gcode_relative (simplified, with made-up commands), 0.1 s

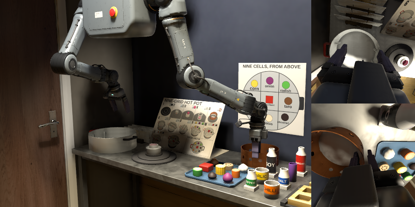R 364 -474 65, -1 0 -100, -97 -24 1, 28. L 246 285 218, 34 0 -94, 0 -100 0, 94. Base. Camera -1079 -1147 540, 74 66 -15, 66 -75 -3

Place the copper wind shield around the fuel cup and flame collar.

T1 G91 G1 X-0.3 Y-0.3 Z-5.9
